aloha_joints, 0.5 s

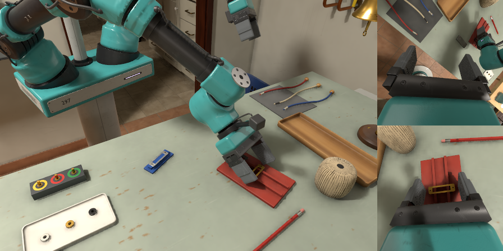R joints -16 66 69 77 -23 96, 834 9 835, 79 4 -61, 5 -100 0, 72. L joints 6 16 131 -106 10 -64, 587 287 1020, 56 -6 -83, 33 -90 29, 94. Camera 1026 -405 1289, -57 55 -61, 70 71 0
[0.097, 0.281, 2.284, -1.847, 0.180, -1.123, 1.00, -0.284, 1.154, 1.196, 1.344, -0.406, 1.684, 0.76]

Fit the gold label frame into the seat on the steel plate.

[0.097, 0.281, 2.284, -1.848, 0.180, -1.123, 1.00, -0.284, 1.154, 1.196, 1.344, -0.406, 1.684, 0.70]
